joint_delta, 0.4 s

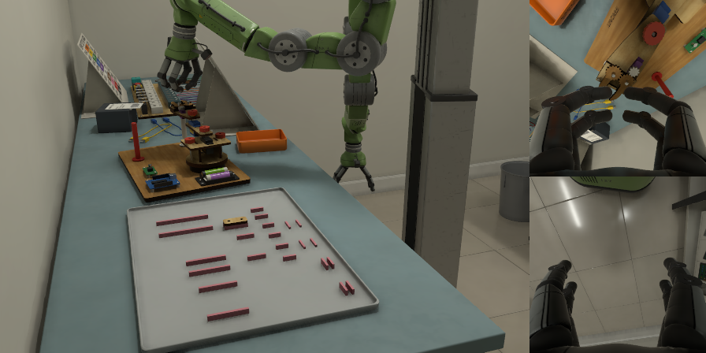R joints 92 2 -12 71 160 72 60, 71 -459 518, 0 0 -100, 99 13 0, 126, tips 18 -74 147, 18 74 147, -18 74 147, -18 -74 147. L joints -18 12 66 43 130 138 29, 595 16 1007, 21 -11 -97, 47 88 0, 14, tips 19 15 131, 18 -15 130, -18 -15 131, -18 15 131. Torso joints 703. Base. Camera 246 1480 1314, 8 -93 -36, -100 -7 -3

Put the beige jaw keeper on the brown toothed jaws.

R501500500500500500499500t500500500i500500500m500500500r500500500 L606581456436500519482513t500506500i500493500m500493500r500506500 B500500500
